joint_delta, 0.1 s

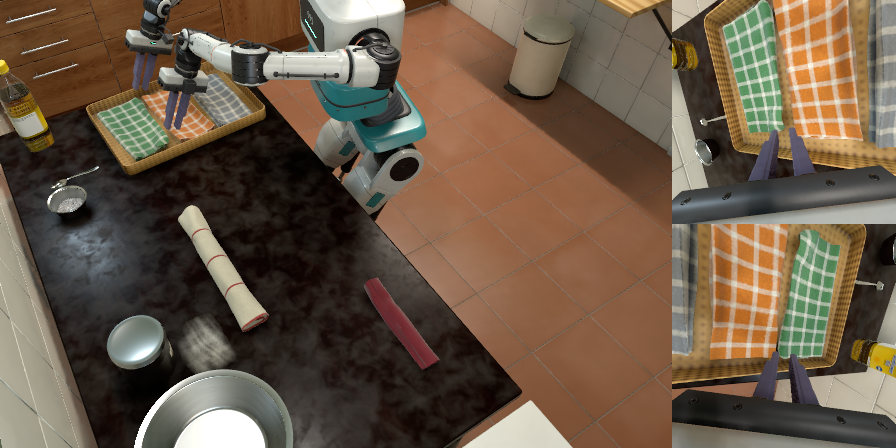R joints 90 50 -97 86 -100 58 -66, 628 -275 827, 43 12 -89, 86 24 45, 20. L joints 98 -6 -109 72 77 -75 7, 563 -53 827, 43 11 -90, -86 -24 -44, 20. Torso joints 274. Base. Camera 541 1310 1897, -22 -61 -77, -94 33 0

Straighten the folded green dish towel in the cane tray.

R519511506520509529503500 L520507512518517487503500 B500500500
